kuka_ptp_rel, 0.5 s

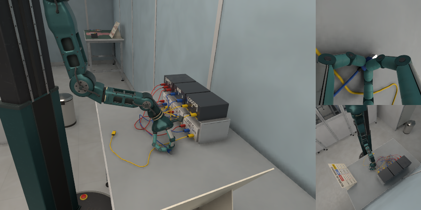R joints -22 3 75 2 -42 116, 481 74 10, 42 -44 -80, -35 -89 30, 7, tips 0 -15 137, 4 2 131, -14 8 137. Torso joints 827. Base. Camera 590 -701 596, -19 88 -42, 97 23 3

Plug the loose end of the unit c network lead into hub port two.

PTP_REL {A1 0.01, A2 0.20, A3 -0.01, A4 -0.08, A5 -0.33, A6 0.08}
GRIP(9.9)
SET_thumb({thumb_x 0.0, thumb_y -13.2, thumb_z 7.6})
SET_index({index_x 2.9, index_y 2.6, index_z 1.0})
SET_middle({middle_x -14.5, middle_y 9.5, middle_z 11.5})
